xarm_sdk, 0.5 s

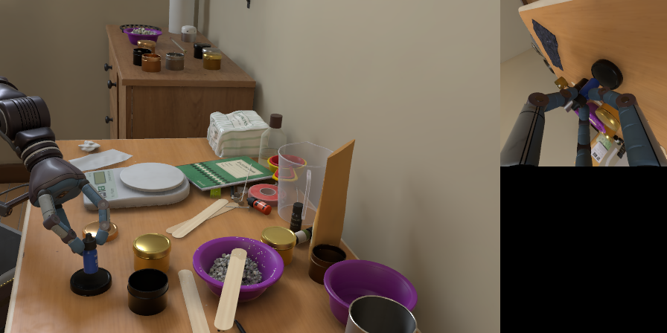R 895 -252 752, 77 -23 -59, -4 91 -40, 21, tips 0 -19 146, 14 9 145, -17 11 146. Camera 1404 -757 1203, -40 83 -40, 88 47 10
arm.set_servo_cartesian([894.8, -252.4, 751.5, -145.7, 44.3, -152.2])
arm.set_gripper_position(127)
arm.move_thumb(0.0, -19.0, 146.1)
arm.move_index(14.3, 8.5, 145.0)
arm.move_middle(-17.1, 10.9, 146.3)

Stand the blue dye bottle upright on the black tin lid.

arm.set_servo_cartesian([894.5, -251.6, 733.8, -153.3, 42.3, -159.8])
arm.set_gripper_position(113)
arm.move_thumb(0.0, -18.0, 145.7)
arm.move_index(13.9, 8.3, 145.1)
arm.move_middle(-15.3, 8.7, 144.9)
